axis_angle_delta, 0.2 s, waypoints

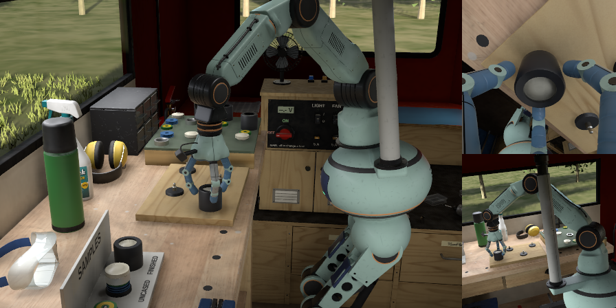R 369 433 69, 0 0 -100, 34 -94 1, 63, tips 0 -39 146, 34 20 147, -35 20 147. Base. Camera 184 1693 609, 10 -94 -33, -99 -11 0

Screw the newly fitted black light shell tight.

position: 0.0 0.0 0.0; rotation: 0.00 0.00 1.00 27.0; gripper: 6.3; thumb: 0.0 0.0 0.0; index: 0.0 0.0 0.0; middle: 0.1 0.0 0.0
base: 0.0 0.0 0.0
